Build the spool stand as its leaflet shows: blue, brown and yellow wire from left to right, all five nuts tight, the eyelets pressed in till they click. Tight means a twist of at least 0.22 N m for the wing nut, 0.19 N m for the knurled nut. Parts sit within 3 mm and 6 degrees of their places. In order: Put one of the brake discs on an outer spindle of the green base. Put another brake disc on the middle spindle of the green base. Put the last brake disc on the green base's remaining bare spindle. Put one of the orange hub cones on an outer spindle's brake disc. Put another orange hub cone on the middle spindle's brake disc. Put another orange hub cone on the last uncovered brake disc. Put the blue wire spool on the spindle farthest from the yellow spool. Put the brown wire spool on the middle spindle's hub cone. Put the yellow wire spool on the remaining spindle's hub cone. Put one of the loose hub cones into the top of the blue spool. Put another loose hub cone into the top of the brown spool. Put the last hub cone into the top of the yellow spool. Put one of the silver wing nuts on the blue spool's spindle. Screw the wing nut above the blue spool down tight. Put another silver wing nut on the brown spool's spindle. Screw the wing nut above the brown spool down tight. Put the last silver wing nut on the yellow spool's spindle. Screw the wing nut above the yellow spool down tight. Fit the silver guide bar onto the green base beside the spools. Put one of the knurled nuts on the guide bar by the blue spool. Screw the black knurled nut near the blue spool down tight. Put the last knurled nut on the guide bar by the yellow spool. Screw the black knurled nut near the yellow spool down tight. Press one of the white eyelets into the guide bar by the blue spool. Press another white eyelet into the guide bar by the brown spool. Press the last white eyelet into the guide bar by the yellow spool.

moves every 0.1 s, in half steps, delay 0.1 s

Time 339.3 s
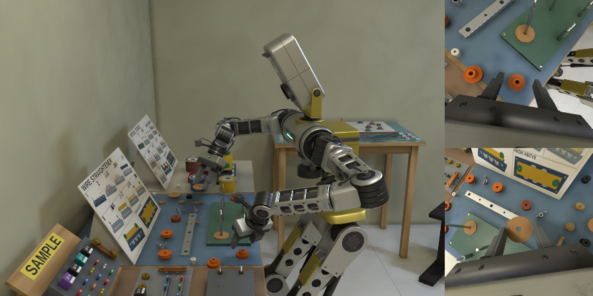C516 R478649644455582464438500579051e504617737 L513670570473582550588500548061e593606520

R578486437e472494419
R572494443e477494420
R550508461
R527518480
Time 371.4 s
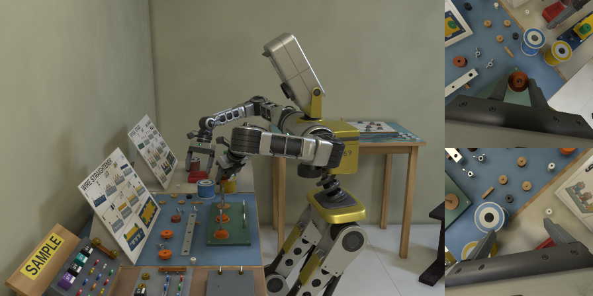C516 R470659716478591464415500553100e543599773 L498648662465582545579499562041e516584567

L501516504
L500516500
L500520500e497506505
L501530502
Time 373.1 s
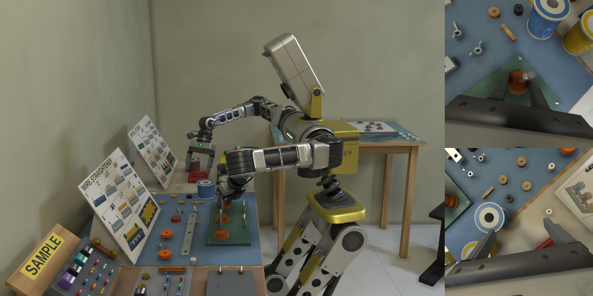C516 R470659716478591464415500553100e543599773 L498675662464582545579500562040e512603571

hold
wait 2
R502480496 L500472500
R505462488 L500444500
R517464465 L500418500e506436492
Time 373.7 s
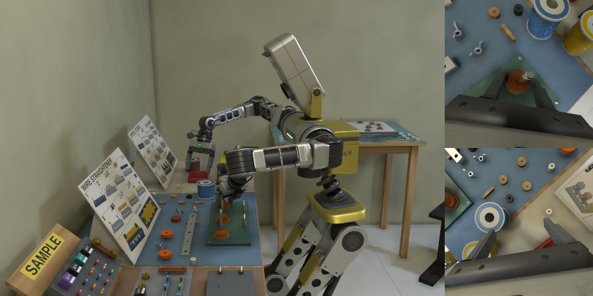C516 R470658715478591464415500553100e543599773 L498673662465582545579500562056e512601571

R528480440 L499406498499496498500e510424494
R535500426 L493410488499484498500e514432491
R535518426 L487420475499470498500e515444490
R525532448 L479430460497464497500e519452482
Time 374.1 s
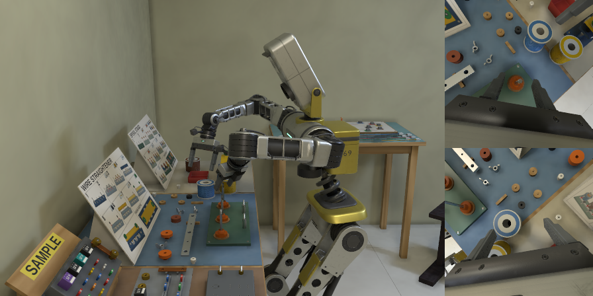C516 R475653704477591464415500553100e541597772 L497655661463582543575500566056e514587569

R512534474 L475438451497462497500e522458476
R505524491 L470444442497462497500e525462471
L469448438497462497500e527464470
L466452434499464498500
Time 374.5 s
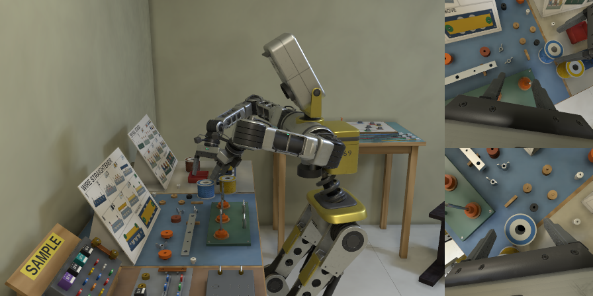C516 R479659697478591464415500553100e537597771 L493642653455584532557500582056e519578564

L468456433499464498500
L468460430499462496500
L467462429499462496503
L465464427499464496500
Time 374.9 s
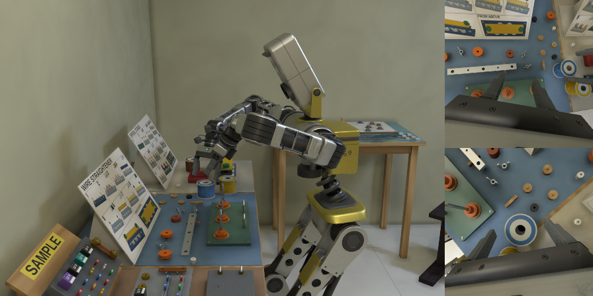C516 R479659697478591464415500553100e537597771 L485631636450585516529500596056e525573557

L465466427497464497500
L467470426497462497500e521484482
L467472426500462497500e520488483
L467472426500464497500e518492485
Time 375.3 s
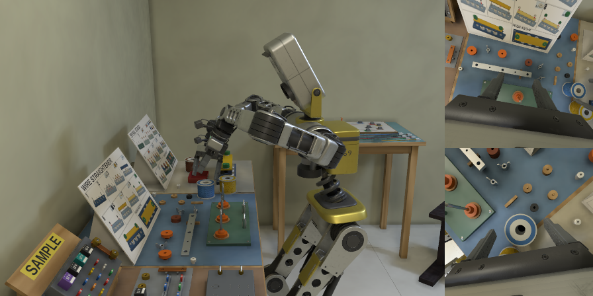C516 R479659697477591464415500553100e537597771 L478623620450587501502500600059e530570552

L466474424500464497500e515494487
L466476424500462497500
L467478423500462497500
L467482423500464497500
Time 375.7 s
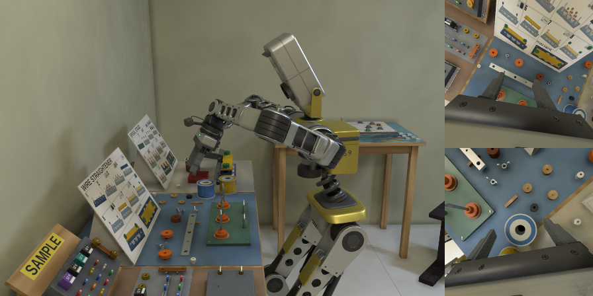C516 R479659697477591464415500553100e537597771 L470618604453588488474499597059e533569549

L467484423500464497500
L466488422500462497500
L466492422500462497500
L467498423500464497500
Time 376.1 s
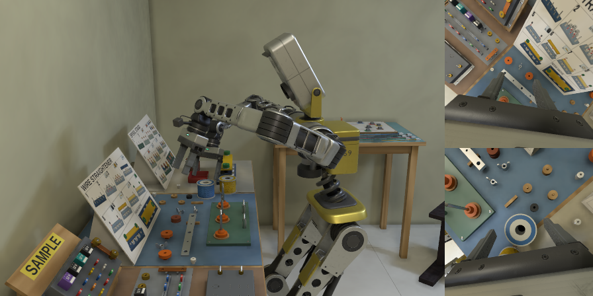C516 R479659697477591464415500553100e537597771 L463614587461589477449500586059e534570548

L466504424502464499500
L468518428502462499500
L472532432502464499500
L480542451502468499500e485514507
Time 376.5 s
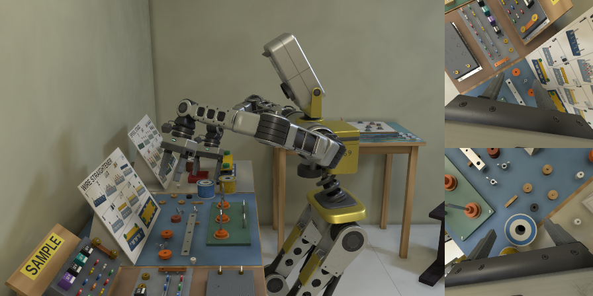C516 R479659697477591464415500553100e537597771 L456616571470590468427500568059e532572548

L490546472502474499500
L495530491500484500500
hold
L500500500
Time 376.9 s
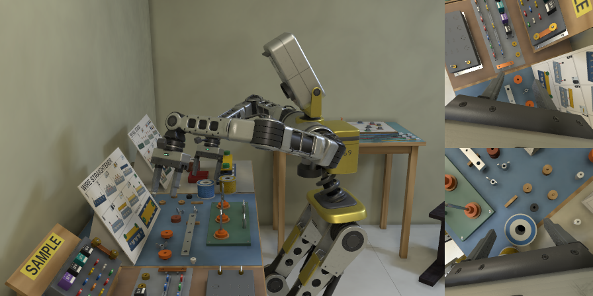C516 R479659697478591464415500553100e537597771 L453624563478591464415500553059e529575550

hold
R500502500
R500514500
R500528500
